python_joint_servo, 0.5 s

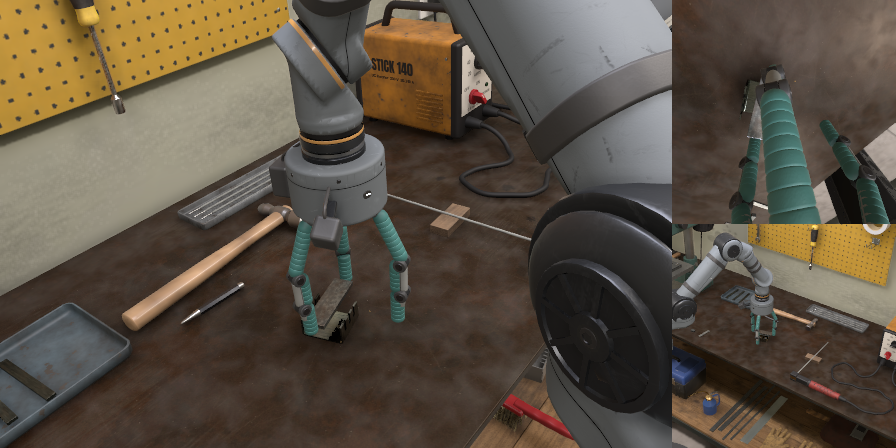R joints 42 -19 41 106 -10 38 -20, 520 -250 902, 0 0 -100, -22 -98 0, 99. Torso joints 803. Camera 151 124 1346, 60 -59 -53, -74 -66 -10
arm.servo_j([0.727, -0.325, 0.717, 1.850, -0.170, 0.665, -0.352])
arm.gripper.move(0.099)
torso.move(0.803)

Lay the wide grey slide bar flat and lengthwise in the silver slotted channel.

arm.servo_j([0.720, -0.322, 0.786, 1.850, -0.150, 0.586, -0.317])
arm.gripper.move(0.085)
